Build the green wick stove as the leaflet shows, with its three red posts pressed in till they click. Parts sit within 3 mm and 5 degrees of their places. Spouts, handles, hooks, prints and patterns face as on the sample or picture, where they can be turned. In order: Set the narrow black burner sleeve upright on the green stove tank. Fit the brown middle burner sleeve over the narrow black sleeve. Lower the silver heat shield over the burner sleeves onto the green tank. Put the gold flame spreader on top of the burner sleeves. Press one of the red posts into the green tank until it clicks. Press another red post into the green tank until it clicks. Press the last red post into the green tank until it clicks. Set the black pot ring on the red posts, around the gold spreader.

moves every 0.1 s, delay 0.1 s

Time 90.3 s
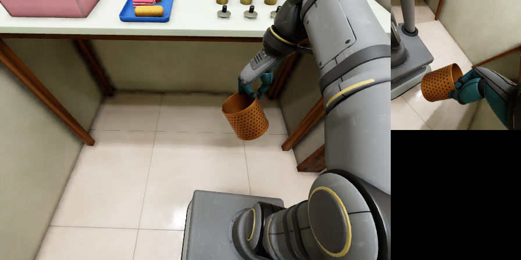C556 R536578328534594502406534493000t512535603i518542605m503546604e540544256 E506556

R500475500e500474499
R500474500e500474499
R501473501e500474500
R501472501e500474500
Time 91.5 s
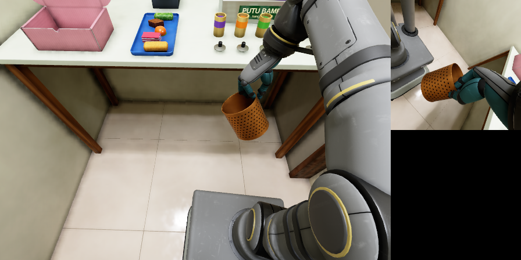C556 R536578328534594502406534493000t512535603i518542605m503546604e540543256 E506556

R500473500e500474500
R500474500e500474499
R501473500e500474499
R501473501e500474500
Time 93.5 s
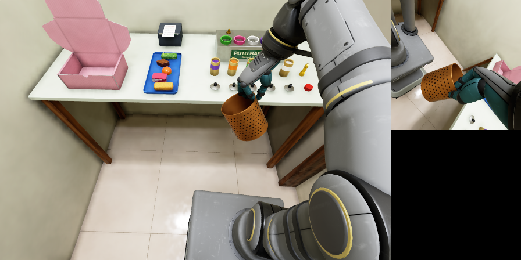C556 R536580328534594502406534493000t512535603i518542605m503546604e540544256 E506556

R501494500
hold
hold
hold
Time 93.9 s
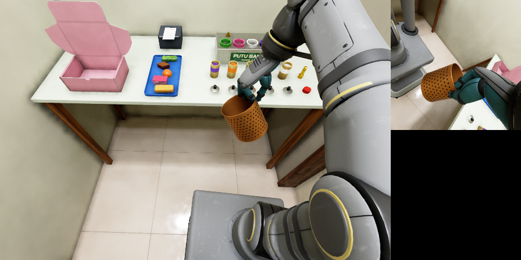C556 R536580328534594502406534493000t512535603i518542605m503546604e540544256 E506556

hold
B500500497
B500500493
B500500488
B500500484
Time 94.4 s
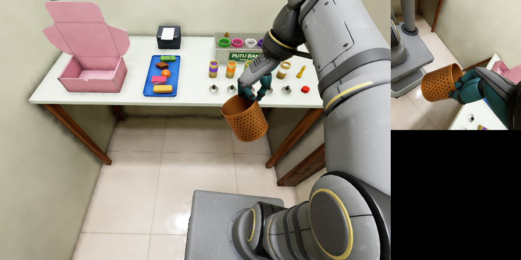C556 R536580328534594502406534493000t512535603i518542605m503546604e540544256 E506556

B500500479
B500500475
B500500470
B500500466
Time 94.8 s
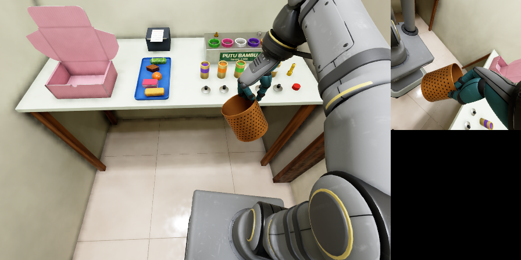C556 R536580328534594502406534493000t512535603i518542605m503546604e540544256 E506556

B500500462
B500500458
B500500454
B500500450
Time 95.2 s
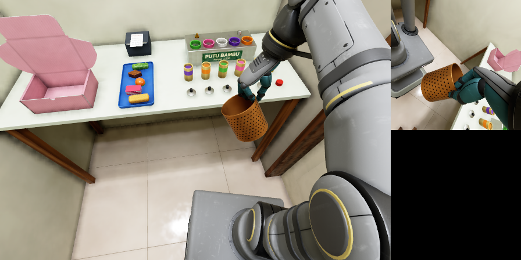C556 R536580328534594502406534493000t512535603i518542605m503546604e540544256 E506556

B500500446
B500500443
B500500439
Ri497475485 B500500436
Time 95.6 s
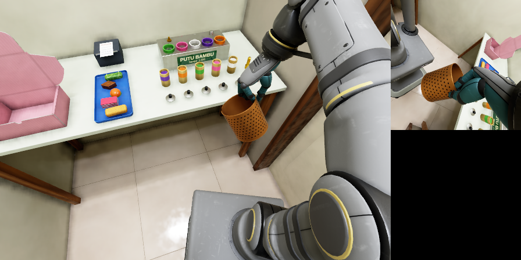C556 R536580328534594502406534493000t512535603i518542605m503546604e540544256 E506556

B500500433
B500500430
B500500426
B500500424
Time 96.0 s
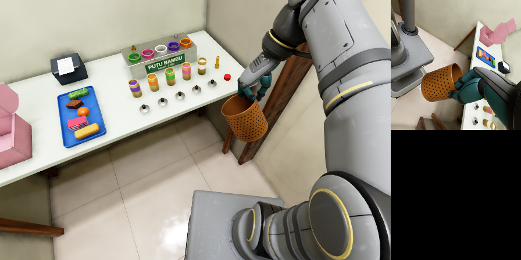C556 R536580328534594502406534493000t512535603i518542605m503546604e539544256 E506556

B500500422
B500500419
B500500416
B500500415
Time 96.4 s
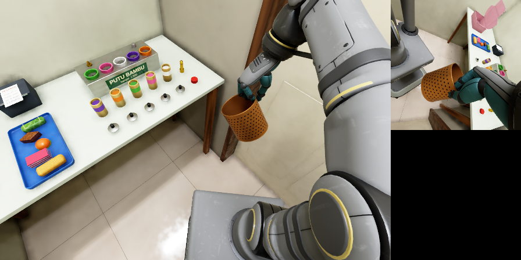C556 R536580328534594502406534493000t512535603i518542605m503546604e539544256 E506556

B500500414
B500500412
B500500410
B500500409
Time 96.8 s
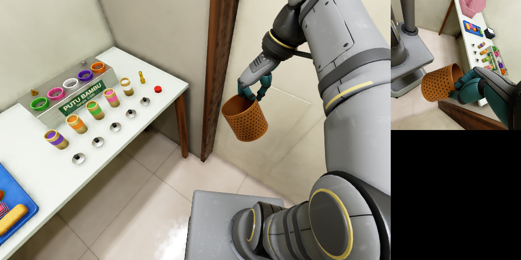C556 R536580328534594502406534493000t512535603i518542605m503546604e539544256 E506556

B500500408
B500500407
B500500407
B500500407
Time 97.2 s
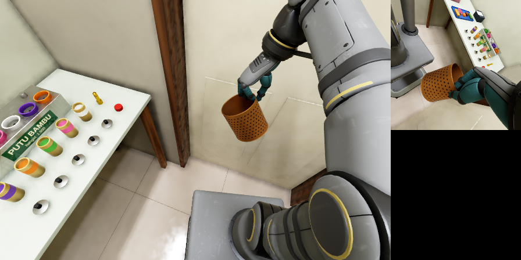C556 R536580328534594502406534493000t512535603i518542605m503546604e539544256 E506556

B500500407
B500500407
B500500407
B500500408
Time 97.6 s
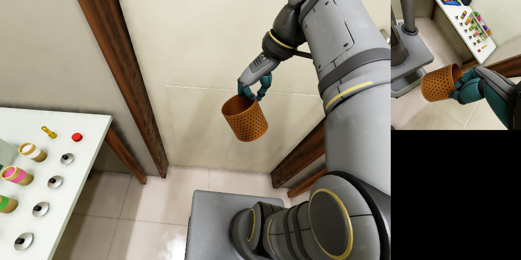C556 R536580328534594502406534493000t512535603i518542605m503546604e539544256 E506556

B500500409
B500500410
B500500410
B500500412
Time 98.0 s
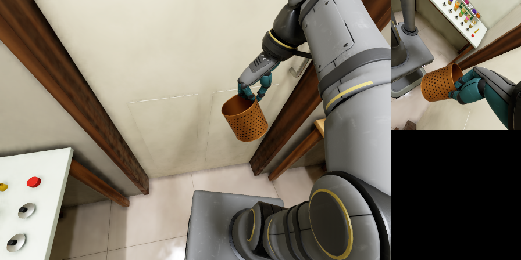C556 R536580328534594502406534493000t512535603i518542605m503546604e539544256 E506556

B500500414
B500500416
B500500418
B500500420
